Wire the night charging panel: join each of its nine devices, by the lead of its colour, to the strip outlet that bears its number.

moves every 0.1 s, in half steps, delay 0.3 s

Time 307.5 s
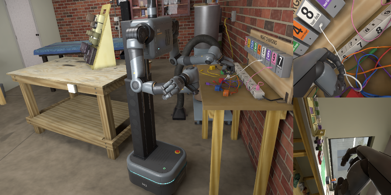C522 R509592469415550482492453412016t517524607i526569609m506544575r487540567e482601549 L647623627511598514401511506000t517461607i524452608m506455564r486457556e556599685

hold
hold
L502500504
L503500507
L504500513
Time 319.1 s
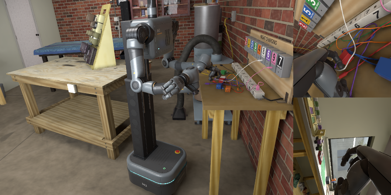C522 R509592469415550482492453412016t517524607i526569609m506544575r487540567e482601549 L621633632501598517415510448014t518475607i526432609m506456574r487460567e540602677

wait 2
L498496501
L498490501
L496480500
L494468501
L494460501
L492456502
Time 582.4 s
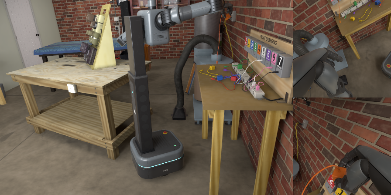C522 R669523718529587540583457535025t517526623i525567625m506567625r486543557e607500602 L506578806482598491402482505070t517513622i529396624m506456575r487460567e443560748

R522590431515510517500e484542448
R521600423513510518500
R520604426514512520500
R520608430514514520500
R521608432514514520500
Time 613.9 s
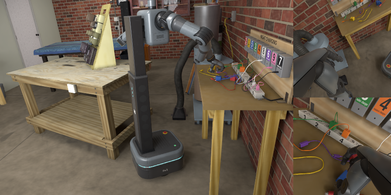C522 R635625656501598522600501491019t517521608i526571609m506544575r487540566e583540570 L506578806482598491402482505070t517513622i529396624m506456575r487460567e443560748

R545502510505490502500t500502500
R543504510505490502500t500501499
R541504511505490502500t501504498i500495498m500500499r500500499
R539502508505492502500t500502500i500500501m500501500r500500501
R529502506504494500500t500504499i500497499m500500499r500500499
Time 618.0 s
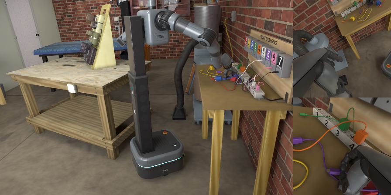C522 R659641659489596526596504527000t518537606i525554608m506544572r487540565e591545582 L506578806482598491402482505070t517513622i529396624m506456575r487460567e443560748

Rt501505499i500496498m500500497r500500497
Rt501506498i500494497m500500497
Rt501507498m500500497r500501497
Rt501508497i500493496m500500497
R501498502t501509496i499492495m500501498r500501498
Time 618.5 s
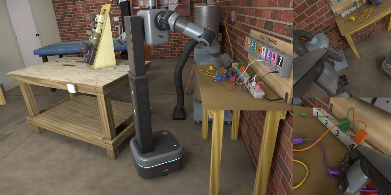C522 R659641658489596526596504527000t518537606i525553608m506544567r487540560e591545582 L506578806482598491402482505070t517513622i529396624m506456575r487460567e443560748

R501492502t501509496i499491495m500501498r500501498e504490498
R502484499t501507497i500493496e505484496
R502476499t500503499i500496498r500501499e503480492
R501470497e505476491
R503464496t500504499r500501500e504470489
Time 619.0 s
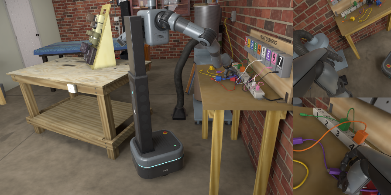C522 R659640659489596525596504527000t518538607i524553608m506545564r487542557e592544582 L506578806482598491402482505070t517513622i529396624m506456575r487460567e443560748

R505460496e503468488
R505464496e505470491
R504474498e504478494
R502484499e504486498
hold
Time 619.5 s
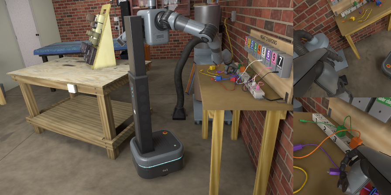C522 R660632658489596526596503527000t517538607i524553608m506545563r486543556e593538579 L506578806482598491402482505070t517513622i529396624m506456575r487460567e443560748

hold
hold
R501494497500498500500
R502488490499494498500
R505478482498488496500
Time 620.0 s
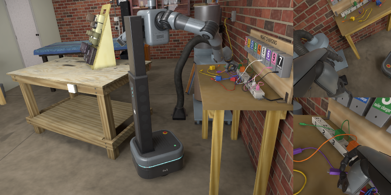C522 R660628658489596525596504527000t517538607i524553608m506545563r486543557e593534579 L506578806482598491402482505070t517513622i529396624m506456575r487460567e443560748

R504470476496484497500
R505460469496480495500
R504456467496478495500
R506456466496476495500
R504458467494476496500t501505498i500495498
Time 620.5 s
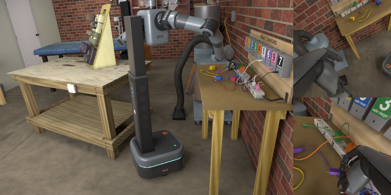C522 R661622653489597523593502537000t517538607i524553608m506545563r486543557e593526576 L506578806482598491402482505070t517513622i529396624m506456575r487460567e443560748

R500466464494474496500
R494476461496472497500
R491488453499470498500
R488496448499468498500t501506498i499494497e519446540
R483504446498466501500t501505498i500495497e504480513
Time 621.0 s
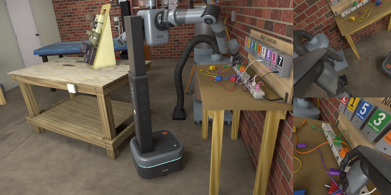C522 R662613645489598516583500555000t517538607i524553609m506545563r486543557e594510577 L506578806482598491402482505070t517513622i529396624m506456575r487460567e443560748

R474514446497464504500t501506497i499494497e497506495
R473518449499466503500t501505498i500495498m500500501e498516492
R476520454499468503500t501504498i500496498m500500502r500499502e499518494
R477524467501472502500t501505498m500499503r500499503e503524496
R480528476501474502500i499495497r500499502e502530495
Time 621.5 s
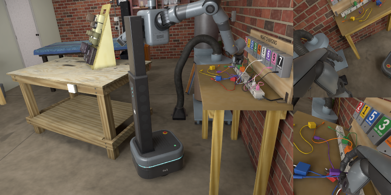C522 R658612632486598511563500578000t517538608i524553609m506545563r486543557e597500582 L506578806482598490402482505070t517513622i529396624m506456575r487460567e443560748

R480534481500476500500t501506497m500500499r500500499e502534495
R481536483500478500500e503538496
R480536485500478500500r500501498e500536496
R480536485500478500500e501536497
R480532487500480500500e502534499
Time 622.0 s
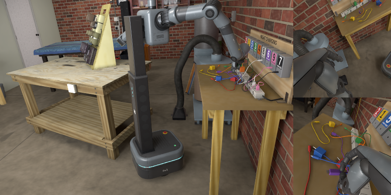C522 R651620622483598507538500592000t517538608i524552609m506544565r487542558e597509580 L506578806482598490402482505070t517513622i529396624m506456575r487460567e443560749

R483528488500482500500e499532498
R489520492500488500500e499524498
R493512495500492500500e500514500
Re498510496
R497502499
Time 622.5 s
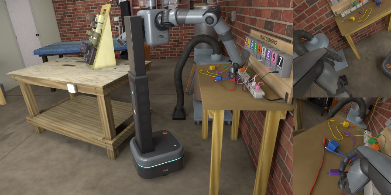C522 R647628619482598504521500598000t517538608i524552609m506545564r486543557e597516579 L506578806482598491402482505070t517513622i529396624m506456575r487460567e443560749

hold
hold
R501506502
R498512501
R496520500
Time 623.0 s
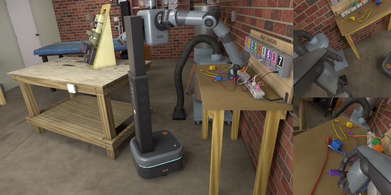C522 R646630618482598503518500598000t517538608i524552609m506545564r486543557e596518579 L506578806482598491402482505070t517513622i529396624m506456575r487460567e443560748

R494524501e499526498
R492528502
R493526499
R496520500
R496514502
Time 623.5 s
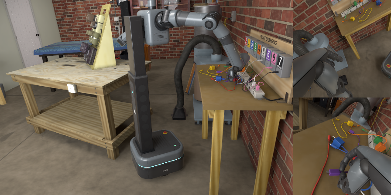C522 R645634618482598504518500598000t517538608i524552609m506545564r486543557e596523579 L506578806482598491402482505070t517513622i529396624m506456575r487460567e443560748

R498508501
hold
hold
Rm500500499
Rt501500499i500501498m500500502r500499502
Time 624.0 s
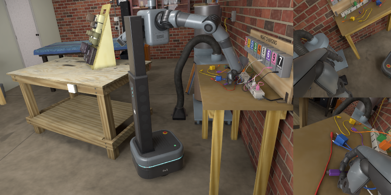C522 R644639618482598504518500598000t517538608i524552609m506545564r486543557e596526580 L506578806482598491402482505070t517513622i529396624m506456575r487460567e443560748

Rt501492501i501510500m500499507r500499505
Rt501486501i502517500m500500508r500498509
Rt500486500i501516500m500500506
Ri501509500m500500505r500499505
hold
hold
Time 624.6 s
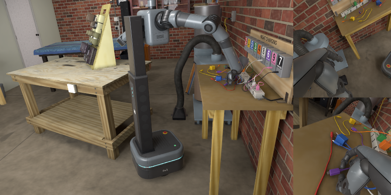C522 R644639618482598503518500598009t517529608i526564609m506544571r487541563e596526580 L506578806482598491402482505070t517513622i529396624m506456575r487460567e443560748

Rm500500501
hold
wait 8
R500494500
R500488500
R500478500
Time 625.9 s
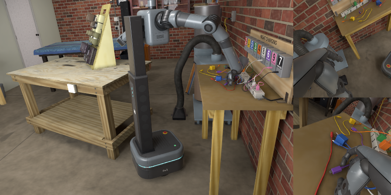C522 R644639618482598503518500598018t517523607i526570609m506544575r487540566e596526580 L506578806482598491402482505070t517513622i529396624m506456575r487460567e443560748

R499472498e491482486
R500468500e490484485
R500470500e491484486
R500476500
R500482500
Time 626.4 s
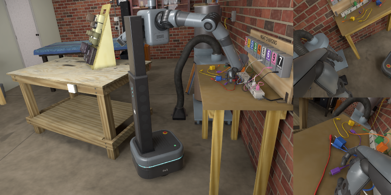C522 R644633618483598503518500598018t517523607i526570609m506544575r487540566e594522577 L506578806482598491402482505070t517513622i529396624m506456575r487460567e443559748

hold
hold
hold
hold
hold
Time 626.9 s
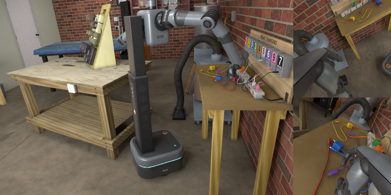C522 R644629618483598503518500598018t517523607i526570609m506544575r487540566e593519575 L506578806482598491402482505070t517513622i529396624m506456575r487460567e443560749

hold
hold
hold
hold
hold
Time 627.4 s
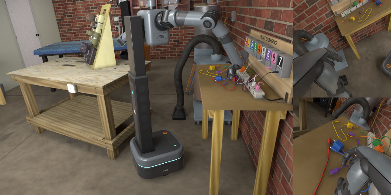C522 R644629618482598503518500598018t517523607i526570609m506544575r487540566e593519575 L506578806482598491402482505070t517513622i529396624m506456575r487460567e443560749

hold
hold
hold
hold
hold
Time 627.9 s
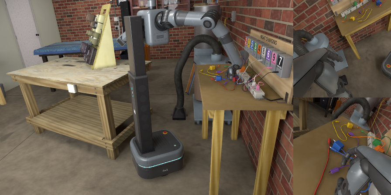C522 R644629618482598503518500598018t517523607i526570609m506544575r487540566e593519575 L506578806482598491402482505070t517513622i529396624m506456575r487460567e443560749

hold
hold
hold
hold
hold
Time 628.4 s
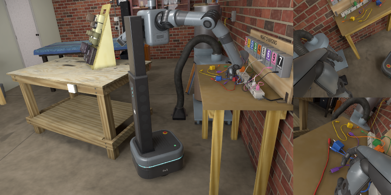C522 R644629618482598503518500598018t517523607i526570609m506544575r487540566e593519575 L506578806482598491402482505070t517513622i529396624m506456575r487460567e443560749

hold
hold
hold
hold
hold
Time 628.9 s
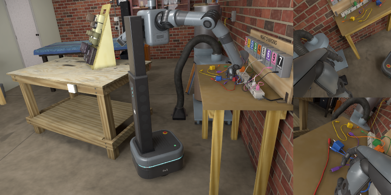C522 R644629618482598503518500598018t517523607i526570609m506544575r487540566e593519575 L506578806482598491402482505070t517513622i529396624m506456575r487460567e443560749

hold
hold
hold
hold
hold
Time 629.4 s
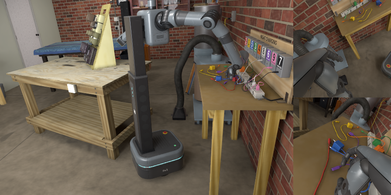C522 R644629618482598503518500598018t517523607i526570609m506544575r487540566e593519575 L506578806482598491402482505070t517513622i529396624m506456575r487460567e443560749

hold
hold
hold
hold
R500494500t500501500i500499500
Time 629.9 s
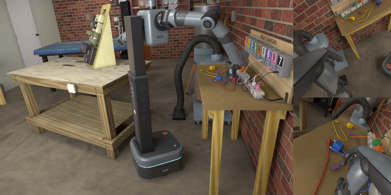C522 R644629618482598503518500598018t517523607i526570609m506544575r487540566e593519575 L506578806482598491402482505070t517513622i529396624m506456575r487460567e443560749

R500488500t501502500i500498500
R500478500t501508498i499493497m500500498r500500498
R498472501t501502499i500498499m500501500r500499500
R500468500t500507498i499493497m500500498r500500498
R500470500t499497501i500503502m500500501r500500501
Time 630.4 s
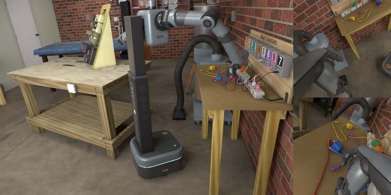C522 R644627618482598503518500598016t517524607i526569609m506544575r487540566e593518575 L506578806482598491402482505070t517513622i529396624m506456575r487460567e443560749

R500476500
R500484500e491494491
R500492500t500498501r500500501e496500495
Re499504498
hold
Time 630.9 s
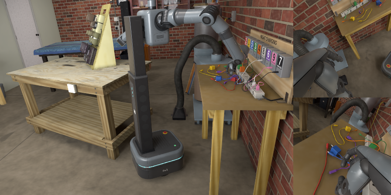C522 R644619619483598503518500598014t517525607i526568609m506544574r487540566e591513573 L506578806482598491402482505070t517513622i529396624m506456575r487460567e443560748

hold
B501500501
B505500510
B512500527
R504500503498500501500 L501500502 B520501546
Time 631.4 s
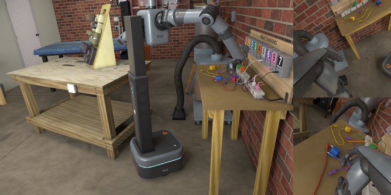C522 R644619618482598504518500598015t517525608i526568609m506544575r487540567e591513572 L506578806482598491402482505070t517513622i529396624m506456575r487460567e443559748

R506502508 B526501559
B528502562
L502502504 B526501557
B521501546
R495496494 B514501529
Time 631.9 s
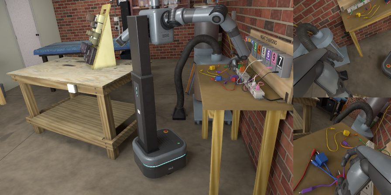C522 R658619643482598501504500600015t517525608i526568609m506544575r487540567e609513586 L495577808483598488402482491070t517513622i529396624m506456575r487460567e442559744

L496498495
R496498491
L501498497
R499500498
hold
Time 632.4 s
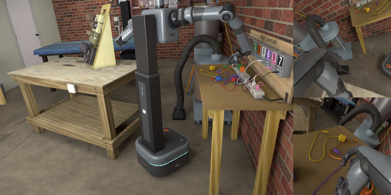C522 R668619665482598498492501600015t517525608i526568609m506544575r487540567e628513606 L485578810485598486404482479070t517513622i529396624m506456575r487460567e440559738

hold
hold
hold
hold
L499500498
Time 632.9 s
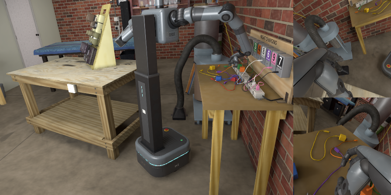C522 R668619664482598498492500600015t517525608i526568609m506544575r487540567e628513606 L486578810485598486404482479070t517513622i529396624m506456575r487460567e440559738

R501500502
R497500508499506503500 L501500502
R494500516500512504500
R488500526499522507500
R484502536499532512500
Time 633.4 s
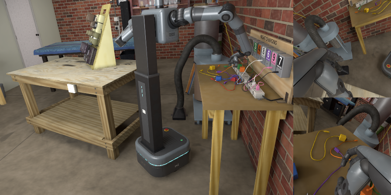C522 R667619665481598498494501600015t517525608i526568609m506544575r487540567e628513606 L486578810485598486404482479070t517513622i529396624m506456575r487460567e440559738

R479502552501542515500
R474502561500550518500
R475506563500552518500
R477512562499548516500
R482520555500540513500
